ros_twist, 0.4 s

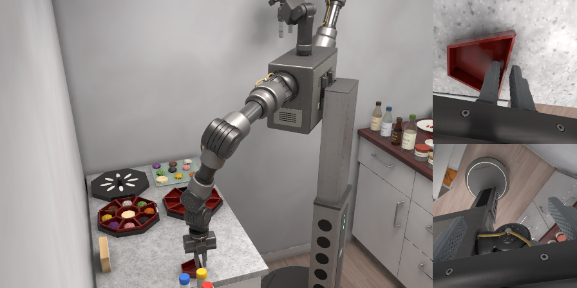R 229 -274 1538, 1 0 -100, 0 -100 0, 110. L 178 656 890, 0 0 -100, -75 -67 0, 15. Base. Camera -502 1705 1936, 45 -79 -42, -88 -48 -3

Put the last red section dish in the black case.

right_twist: {linear: {x: 0.000, y: 0.000, z: 0.000}, angular: {x: 0.00, y: 0.00, z: 0.00}}
right_gripper: {position: 0.110}
left_twist: {linear: {x: 0.000, y: 0.001, z: 0.000}, angular: {x: 0.00, y: 0.00, z: 0.00}}
left_gripper: {position: 0.000}
cmd_vel: {linear: {x: 0.000, y: 0.000}, angular: {z: 0.000}}
